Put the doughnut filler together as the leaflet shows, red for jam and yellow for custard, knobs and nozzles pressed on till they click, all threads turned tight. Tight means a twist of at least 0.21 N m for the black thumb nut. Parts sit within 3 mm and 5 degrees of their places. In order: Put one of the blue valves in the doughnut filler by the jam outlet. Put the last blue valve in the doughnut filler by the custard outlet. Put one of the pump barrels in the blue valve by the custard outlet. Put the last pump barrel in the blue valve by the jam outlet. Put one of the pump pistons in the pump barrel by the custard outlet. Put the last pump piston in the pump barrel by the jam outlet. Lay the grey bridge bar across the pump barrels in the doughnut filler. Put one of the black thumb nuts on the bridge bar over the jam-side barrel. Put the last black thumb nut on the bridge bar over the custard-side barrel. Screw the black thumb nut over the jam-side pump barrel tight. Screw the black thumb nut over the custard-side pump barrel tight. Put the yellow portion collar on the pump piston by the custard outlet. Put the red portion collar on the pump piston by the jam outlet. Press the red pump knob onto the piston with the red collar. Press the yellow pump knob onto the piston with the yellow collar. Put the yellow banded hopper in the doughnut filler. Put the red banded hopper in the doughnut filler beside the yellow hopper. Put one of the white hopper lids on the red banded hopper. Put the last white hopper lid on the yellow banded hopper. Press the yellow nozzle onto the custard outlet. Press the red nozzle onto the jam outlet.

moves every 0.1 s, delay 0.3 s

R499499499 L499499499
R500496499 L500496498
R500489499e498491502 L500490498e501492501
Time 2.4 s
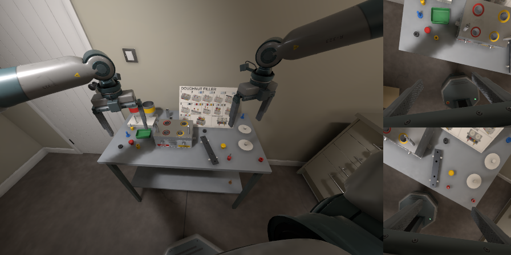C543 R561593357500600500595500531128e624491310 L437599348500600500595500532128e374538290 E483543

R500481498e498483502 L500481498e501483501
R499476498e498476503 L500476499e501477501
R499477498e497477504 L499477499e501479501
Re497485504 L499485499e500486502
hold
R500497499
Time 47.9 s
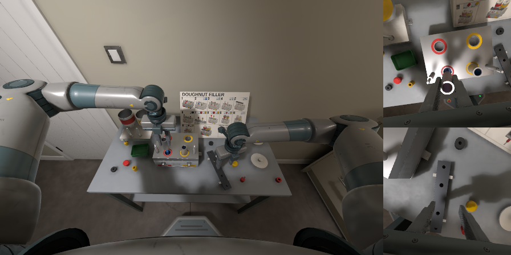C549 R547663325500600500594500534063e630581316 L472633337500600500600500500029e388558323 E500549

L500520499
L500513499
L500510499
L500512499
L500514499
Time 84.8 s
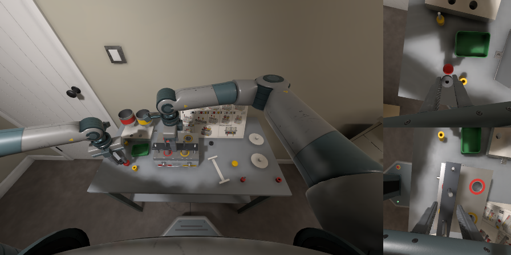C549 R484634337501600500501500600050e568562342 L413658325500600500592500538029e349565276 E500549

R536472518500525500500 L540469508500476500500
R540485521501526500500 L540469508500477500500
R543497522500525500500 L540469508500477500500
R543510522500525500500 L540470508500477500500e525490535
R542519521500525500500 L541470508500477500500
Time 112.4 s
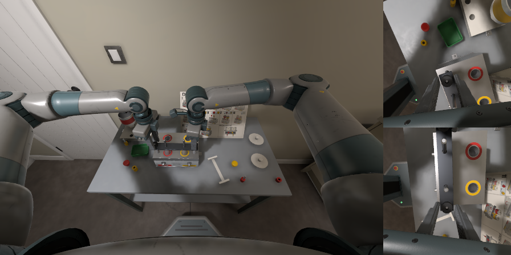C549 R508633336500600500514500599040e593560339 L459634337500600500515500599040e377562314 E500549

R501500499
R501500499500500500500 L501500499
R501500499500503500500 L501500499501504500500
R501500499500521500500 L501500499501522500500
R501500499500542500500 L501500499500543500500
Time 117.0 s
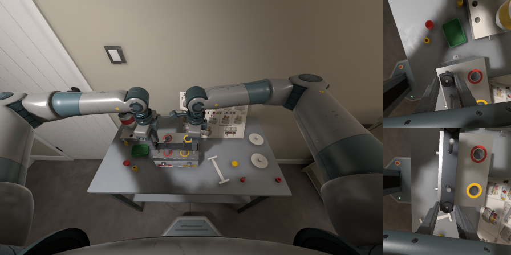C549 R508634336500600500508500600034e592560339 L459635337500600500508500600039e377563314 E500549

R500500499500522500500 L501500499501521500500e501497501
R500500499500542500500 L501500499500542500500
R500500499500559500500e500503500 L501500499500559500500
R500500499500567500500 L501500499500567500500
R500500499500570501500 L501500499500570500500e501493502
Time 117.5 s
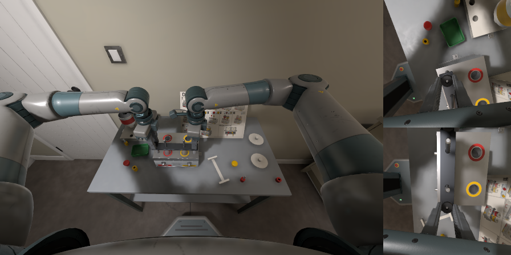C549 R508634336500600500519500598029e592560339 L459635337500600500518500598029e377563314 E500549

R500500499500571501500 L501500499500571500500
R500500499500571500500 L501500499500571500500
R500500499500571500500 L501500499500571500500
R500500499500571500500 L501499499500571500500e500495501
R500500499500571500500 L501499499500571500500
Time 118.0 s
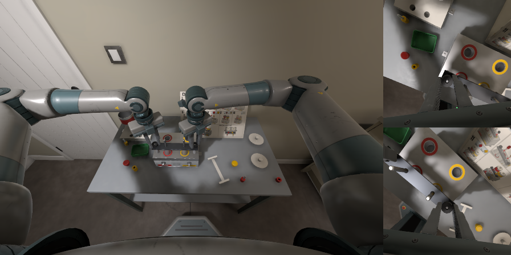C549 R508633336500600500588500547029e592561339 L459635337500600500589500546029e377560315 E500549

R500500499500571500500 L501499499500571500500
R500499499500571500500 L501499499500571500500e500495501
R500499499500571500500 L501499499500571500500
R500499499500568500511 L501499499500567500511
R500499499500550500500 L501499499500549500500
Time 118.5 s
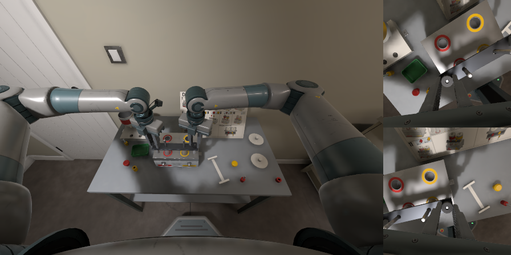C549 R508634336500600500589500454029e592565338 L459635337500600500588500453029e378558315 E500549

L500499499500528500500
L500499499500512500500
hold
hold
hold
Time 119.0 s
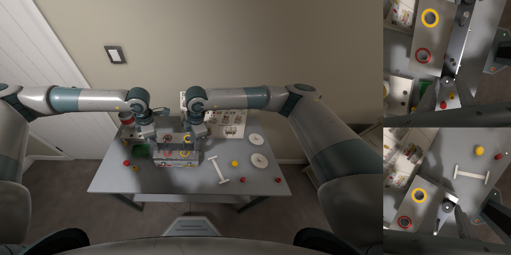C549 R508634336500600500536500407040e592568338 L459635336500600500537500407040e378557315 E500549

hold
R501500499501479500500 L500499499500478500500e500500500
R501500499501457500500 L500499499500457500500
R501499499500439500500 L501499499500439500500
R501499499500433500500 L501499499500433500500e500503500
R501499499500431500500 L501499499500430500500
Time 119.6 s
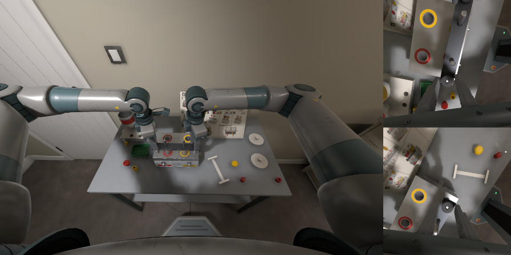C549 R508634336500600500538500408040e592568338 L459635336500600500538500408040e378557315 E500549

R501499499500430500500 L501499499500430500500
R501499499500429500500 L501499499500429500500
R501499499500429500500 L501500499500430500500
R501499499500429500500 L501500499500429500500e500504500
R501499499500430500500e500491501 L501499499500429500500
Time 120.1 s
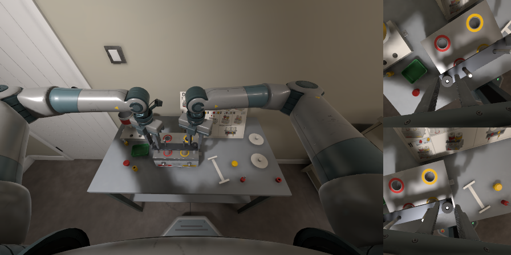C549 R508634336500600500595500470040e593565338 L459635337500600500596500470040e377558315 E500549

R500499499500430500500 L501499499500429501500
R500499499500430500500 L501499499500430501500
R500499499500429500500 L501499499500430500500
R501499499500433500500 L500499499500433500500
R501499499500451500500 L500499498500451500500
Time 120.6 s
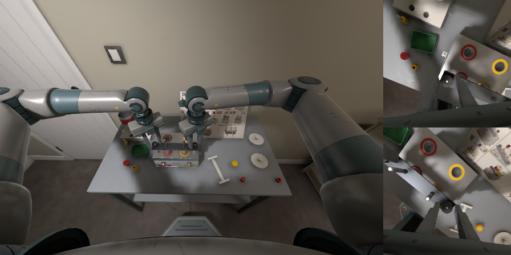C549 R508633336500600500579500561040e593562338 L459635337500600500579500562040e377560315 E500549

R501499498500472500500 L501499498500471500500
hold
R501500499501496500460 L501499499501496500460
hold
hold
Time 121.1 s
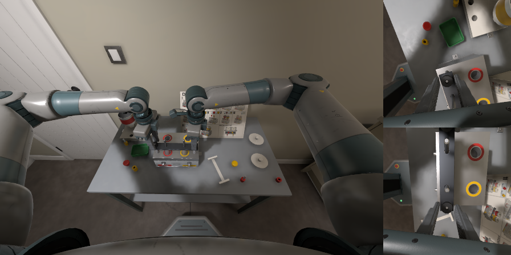C549 R508633336500600500512500599040e592560339 L459635337500600500512500599040e377562314 E500549

hold
R501500499500504500500 L500500499500504500500
R501500499500522500500 L501500499500522500500
R501500499500542500500 L501500499500543500500e502494502
R501500499500559500500 L501500499500559500500
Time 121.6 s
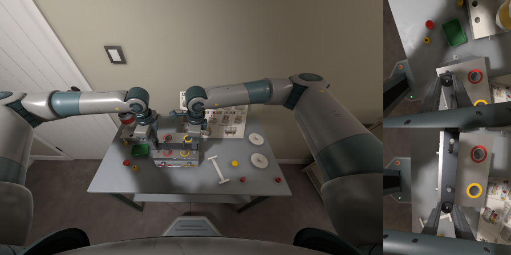C549 R508633336500600500509500600029e592560339 L459635337500600500508500600029e377563314 E500549

R501500499500566500500 L500500499500567500500
R501500499500569500500e501506499 L500500499500569500500
R501500499500570500500 L500499499500570500500
R500500499500571500500 L500499499500570500500
R501500499500571500500 L501499499500570500500
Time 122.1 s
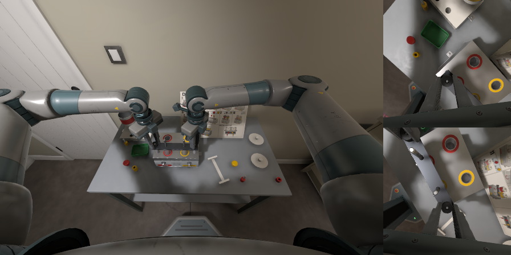C549 R508633336500600500565500576029e592561339 L459635337500600500566500576029e377561315 E500549

R501500499500571500500 L501499500500571500500
R501500499500570500500 L501499500500571500500e501495502
R500500499500570500500e499506500 L501499500501571500500
R500500499500571500500 L501499500501570500500
R500500499500571500500 L501499500501570500500
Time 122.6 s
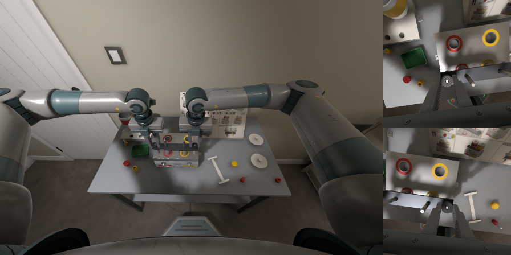C549 R508634336500600500599500490029e593565338 L459636336500600500599500490029e377560315 E500549

R500500499500567500511 L501499499501567500511e501495501
R500500499500549500500 L501499499500550500500
R500499499500528500500 L500499499500529500500
R501499499
hold
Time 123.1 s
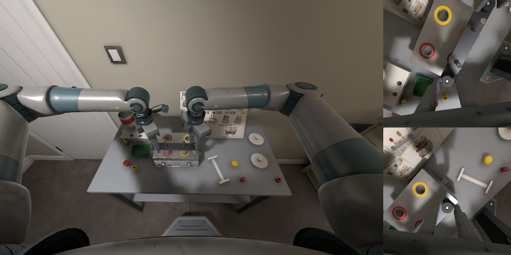C549 R508634336500600500550500414040e593567338 L459635337500600500550500414040e378557315 E500549

L501499499
hold
hold
R501499499500479500500 L501499499500478500500
R500499499500458500500 L501499499500457500500
R500499499500440500500 L500499499500439500500e501505500
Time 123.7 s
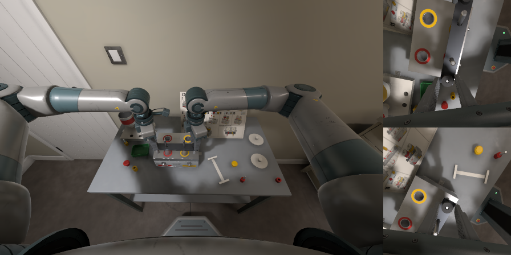C549 R508634336500600500536500407040e592568338 L459636337500600500535500406040e378557315 E500549

R500499499500433500500 L500499499500433500500
R501499499500430500500 L500499499500431500500
R501499498500430500500 L501499499500430500500
R501499498500429500500 L501499498500430501500e501504501
R501499499500430500500 L501500498500429501500
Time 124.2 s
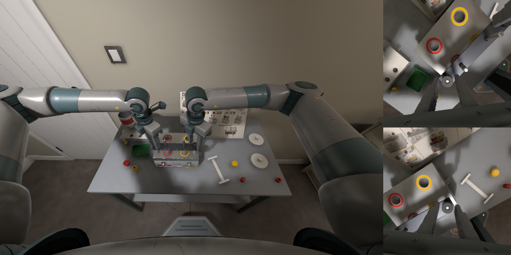C549 R508634336500600500583500444040e592566338 L459635337500600500583500445040e378558315 E500549

R501499499500429500500 L501499499500429500500
R501499499500430500500 L501499499500429500500
R501499499500429500500 L501499499500430500500e501505500
R500499499500430500500 L501499499500430500500
R501499499500430500500 L501499499500430500500
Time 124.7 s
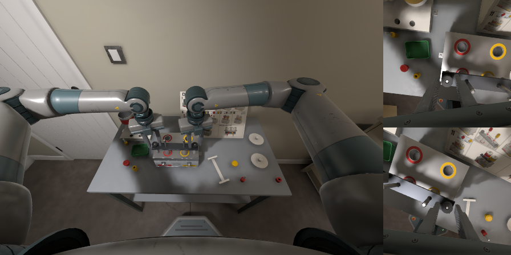C549 R508634336500600500593500537040e592563338 L459635337500600500593500537040e377559315 E500549

R501499499500433500500 L501499499500433500500
R501499499500451500500 L500499499500451500500
R500499499500471500500 L501499499501471500500
hold
R500500499500496500460 L501499498500496501460
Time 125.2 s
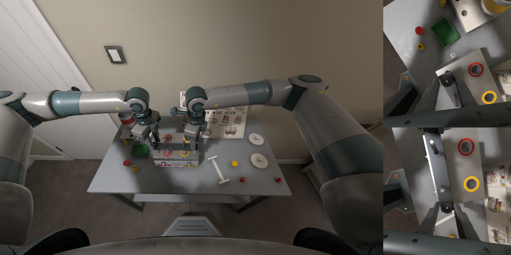C549 R508634336500600500525500597040e592561339 L459635337500600500525500597040e377562314 E500549

hold
R501500499 L501500499
L501500499500501500500
R501500499500504500500 L501500499500504500500
R501500499500522501500e501500500 L501500499500522500500e501495501
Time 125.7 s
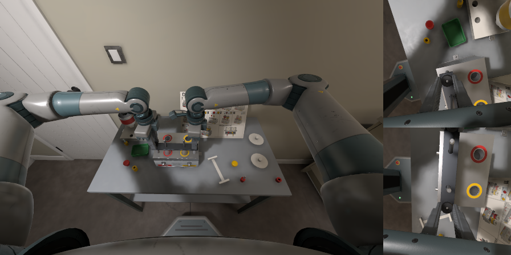C549 R508634336500600500508500600029e592560339 L459635337500600500508500600029e377563315 E500549

R501500499500542500500 L501500499500542500500
R501500499500559500500 L501500499500559500500
R501500499500567500500 L501500499500567500500
R501500499500570500500 L501500499500570500500
R501500499500570500500 L501500499500571500500
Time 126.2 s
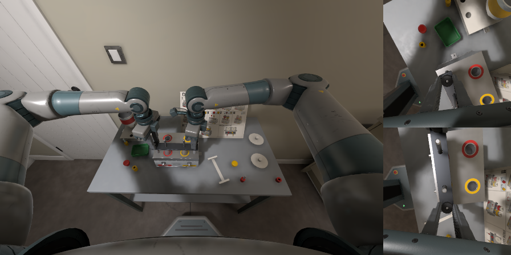C549 R508634337500600500534500594029e592560339 L459635337500600500534500594029e377562315 E500549

R501500498500570500500 L501500499500570500500e500494501
R501500498500570500500 L501500499500570500500
R501500498500571500500 L501500499500570500500
R501500498500571500500 L501500499500571500500
R500500498500571500500 L501500499500571500500e500494501
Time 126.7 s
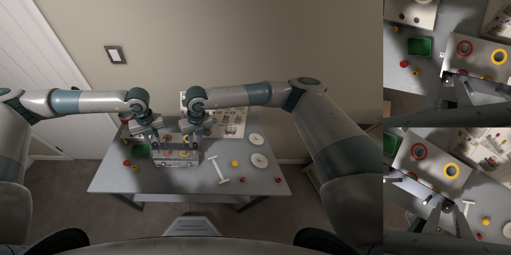C549 R508634337500600500596500528029e593563338 L459635336500600500596500528029e377560315 E500549

R500500498500570500500 L501499499500571500500
R500500498500570500500 L501499499500570500500
R500500498500567500511 L501499499500567500511
R500499499500549500500 L501499499500549500500
R500499499500529500500 L501499499500529500500
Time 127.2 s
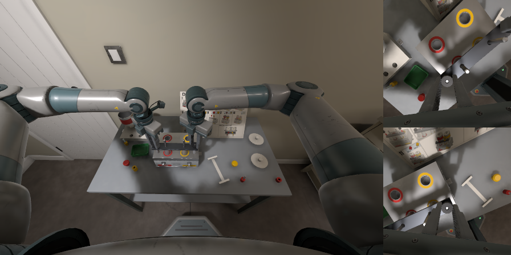C549 R508634336500600500578500437029e593566338 L459635336500600500578500437029e377557315 E500549

hold
hold
hold
hold
hold
